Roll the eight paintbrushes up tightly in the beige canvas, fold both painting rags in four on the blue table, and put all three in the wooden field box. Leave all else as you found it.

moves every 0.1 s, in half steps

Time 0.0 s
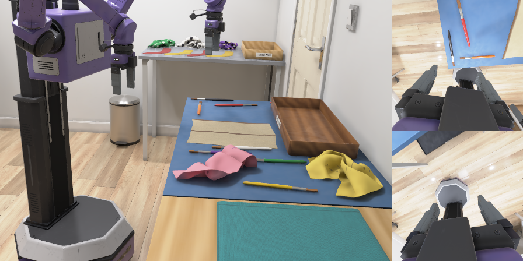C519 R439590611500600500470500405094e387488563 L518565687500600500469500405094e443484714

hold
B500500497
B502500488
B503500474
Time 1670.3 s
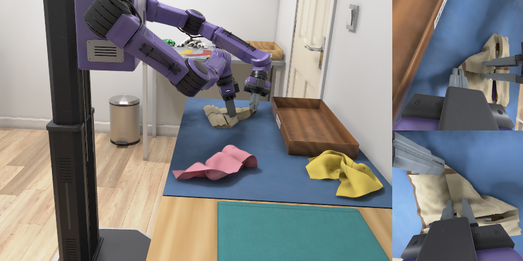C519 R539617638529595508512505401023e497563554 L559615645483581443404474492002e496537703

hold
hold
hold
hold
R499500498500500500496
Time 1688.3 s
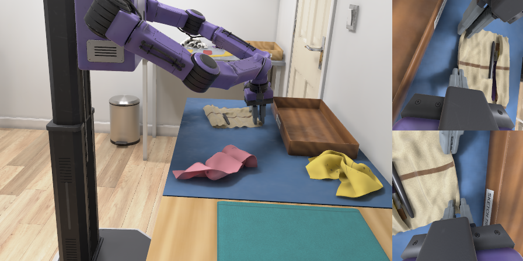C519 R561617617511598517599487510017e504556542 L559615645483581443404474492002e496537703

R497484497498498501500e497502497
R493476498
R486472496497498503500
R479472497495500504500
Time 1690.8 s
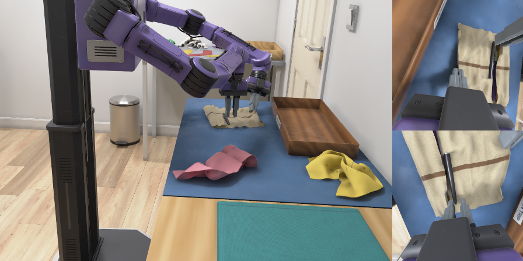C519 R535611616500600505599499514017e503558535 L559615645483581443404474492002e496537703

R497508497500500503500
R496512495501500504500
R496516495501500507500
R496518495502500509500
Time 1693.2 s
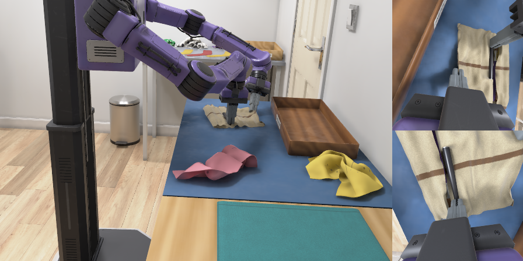C519 R535617615495600506599504514003e501561536 L559615645483581443404474492002e496537703

hold
hold
hold
R499498498499500498500
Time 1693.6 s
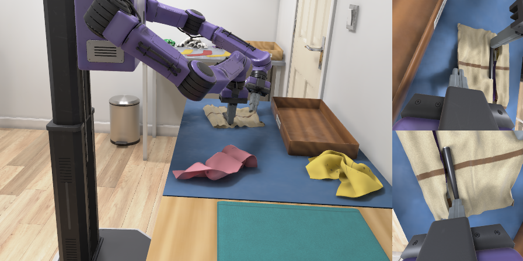C519 R534617615495600506599504514000e501561536 L559615645483581443404474492002e496537703

R500492500499500496518
R500490503499500493500
R500492506499500490500
hold
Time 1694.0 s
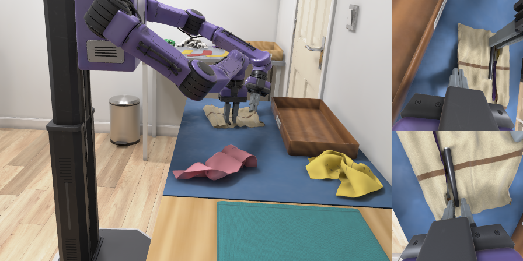C519 R534616615499600506599501514018e501560535 L559615645483581443404474492002e496537703

R500498503
hold
hold
R500504500500498500500
R500510500500496500500
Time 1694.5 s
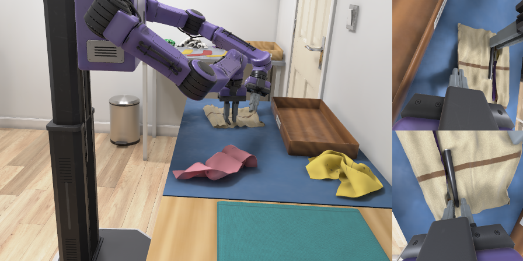C519 R534616616500600505599499514018e501560535 L559615645483581443404474492002e496537703

R500514500
R503516500
hold
hold
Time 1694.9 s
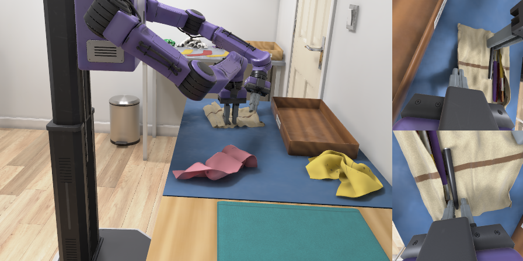C519 R535618616500600505599499515018e501560536 L559615645483581443404474492002e496537703

hold
hold
hold
hold
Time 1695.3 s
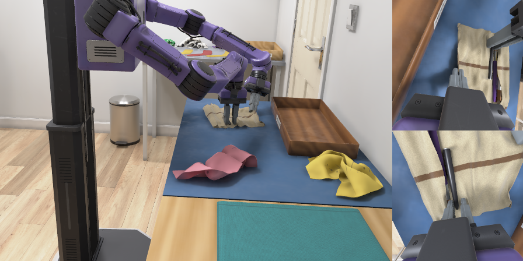C519 R535618616500600505599499515018e501560536 L559615645483581443404474492002e496537703

hold
hold
hold
R499504498499500498497
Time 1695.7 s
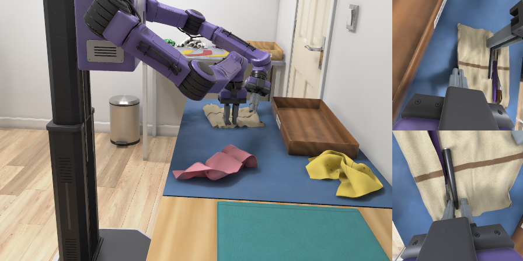C519 R535618616500600505599499515018e501560536 L559615645483581443404474492002e496537703

R502504499e494508502
R506502500
R506500500
hold
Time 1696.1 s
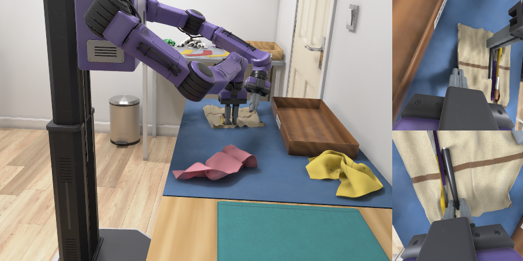C519 R535618616501600505599499515015e501561536 L559615645483581443404474492002e496537703

hold
hold
hold
hold
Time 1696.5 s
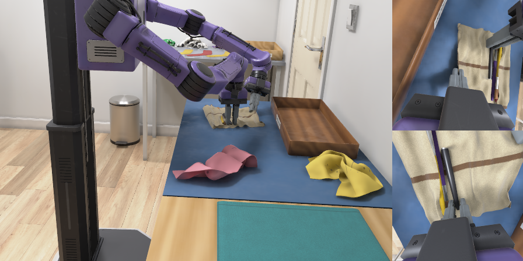C519 R536618616501600505599499515015e501561536 L559615645483581443404474492002e496537703

R500500500500500500497
hold
R500500500500500500497
hold
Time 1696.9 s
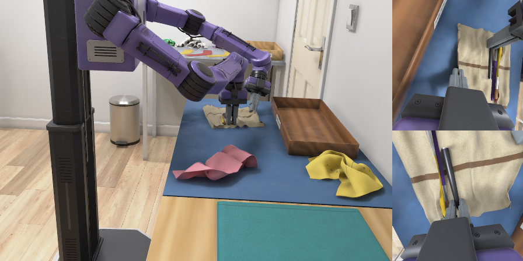C519 R536618616501600505599499515011e501561536 L559615645483581443404474492002e496537703

hold
hold
R500500500500500500497
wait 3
R500498497
R500498494
R504496489
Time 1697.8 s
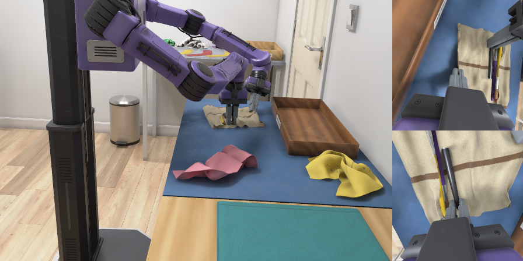C519 R536618616501600505599499515010e501561536 L559615645483581443404474492002e496537703

R504494486
R504494483
R503496482
R503498479
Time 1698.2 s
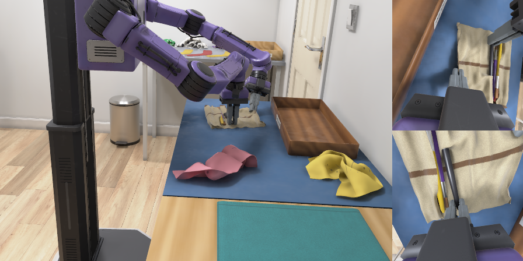C519 R536617613501600505599499515010e501561534 L559615645483581443404474492002e496537703

R503498479
R501498480
R504498480
R504500480e494506484
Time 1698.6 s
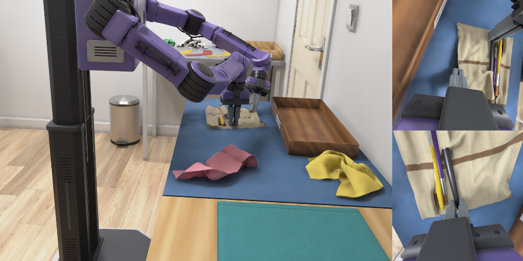C519 R537617609501600505599499515010e501560530 L559615645483581443404474492002e496537703

R503500482
R501500483
R501500489
R502500493
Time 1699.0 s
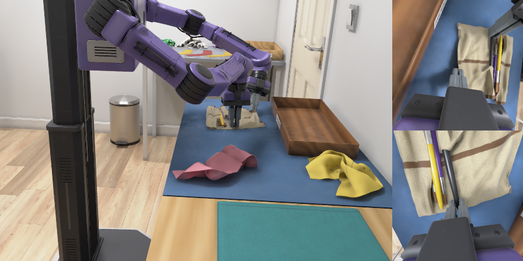C519 R537617607501600505599499515010e500561528 L559615645483581443404474492002e496537703

hold
hold
hold
hold
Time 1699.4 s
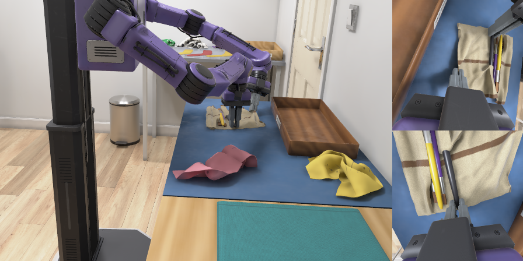C519 R538617606501600505599499515010e500561528 L559615645483581443404474492002e496537703

hold
hold
hold
R500496500
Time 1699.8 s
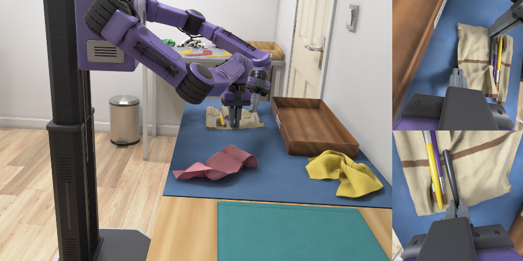C519 R538617606501600505599499515010e500561528 L559615645483581443404474492002e496537703

R500490500496500501500
R498482501490500501500
R498476501484500500500
R498472504480500501500
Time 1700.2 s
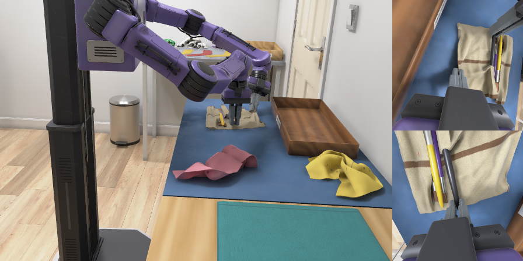C519 R537615606500600500599500515010e502559530 L559615645483581443404474492002e496537703

R500468503479500503500e519474537
R498466504477500501500e517472541
R500466503477500501500e517472541
R500464506477500501500
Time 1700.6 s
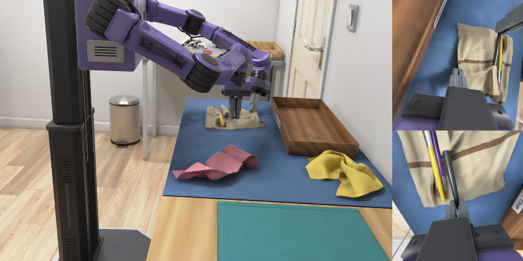C519 R537610607500599487599502515010e505554536 L559615645483581443404474492002e496537703

R499466508477500501500
R498466510477500501500
R499466508477500501500
R499466508477500501500
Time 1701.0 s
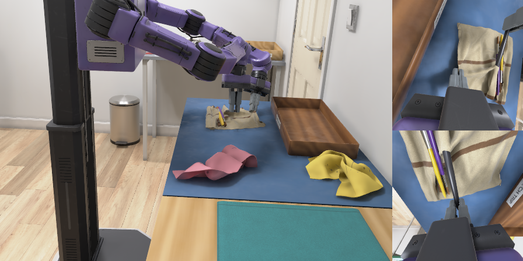C519 R537604608499597474599505515010e508548544 L559615645483581443404474492002e496537703

R499466508479500500500
R498466510480500501500
R499468508480500501500
R501474507484500500500
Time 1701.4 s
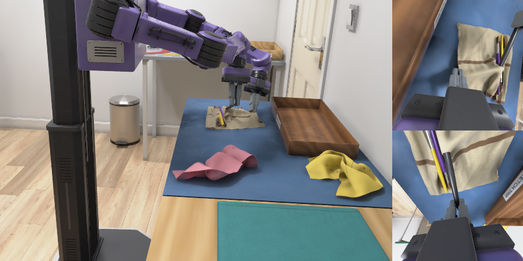C519 R537598610498593462599507514010e509541552 L559615645483581443404474492002e496537703

R501482504490500501500
R500490503494500500500
hold
hold
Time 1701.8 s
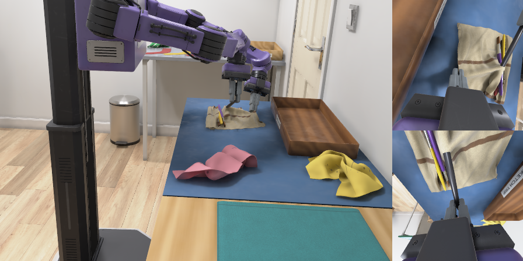C519 R537596611498591458599508514010e509538555 L559615645483580443404474492002e496537703

hold
hold
hold
hold
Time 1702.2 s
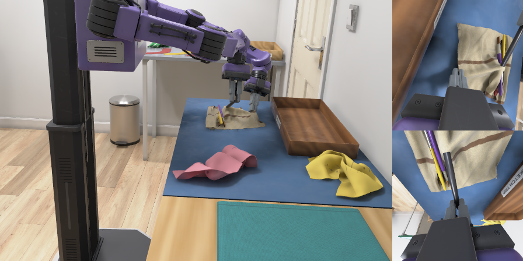C519 R537596611499591458599508513010e509538555 L559615645483581443404474492002e496537703

R496500498502502499500
R490500498503508497500 L498500501
R483502499503514495500 L497500503
R477504498503522492500 L497500505
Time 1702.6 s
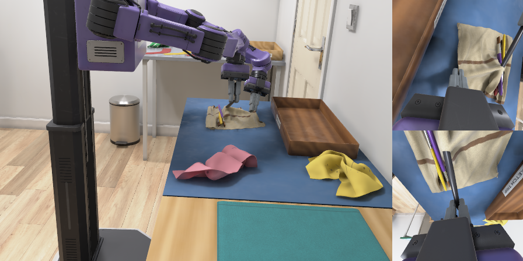C519 R536596610499591459599506510010e510537554 L559615645483580443404474492002e496537703

R470504499505528490500 L495502507
R466504500506532489500 L494502508
R465506499507532486500 L494502508
R463506500507532486500 L494500508
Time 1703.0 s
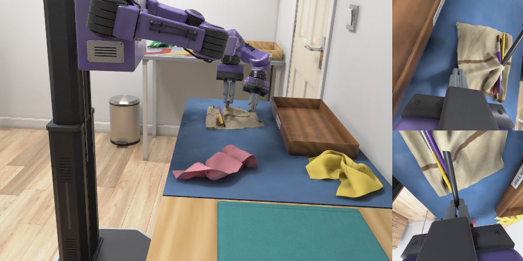C519 R531597610498592462600500495010e511536550 L558615647483581443404474492002e495537704

R464508502507534486500 L494500508
R466508503508534488500 L494500508
R467508505508534488500e501502480 L495502510
R467508505508534488500 L497502508
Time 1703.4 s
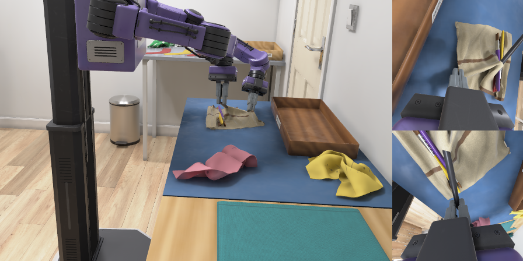C519 R525598611499594466597493476010e512534547 L557616648483581443404474492002e495536705

R467508508508534491500 L495502507
R469510511508534491500 L494500508
R471510515508534491500 L494502508
R472512516508534491500e500502500 L495502510
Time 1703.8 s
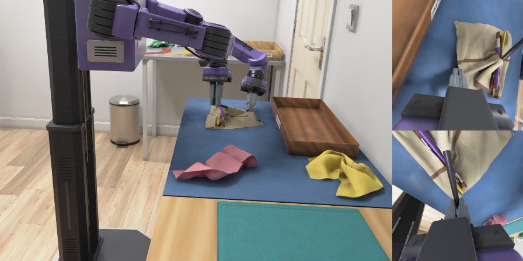C519 R519600612498596471588488454010e512534546 L556616649483581443404474492002e494536706

R472512516508532491500e498508501 L495502507
R475512517508530491500 L495500507
R482508513506522492500 L497500505
R487504509503516495500
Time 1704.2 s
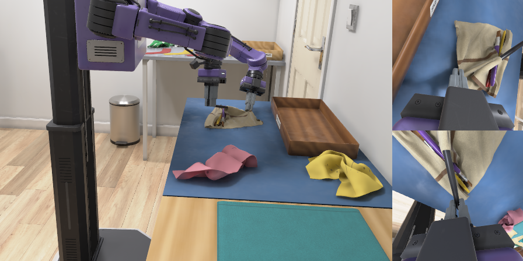C519 R516602615499597475579486440010e512535546 L556616650483580443404474492002e493536707

R491502502
R492498497
R491496492
R488494489
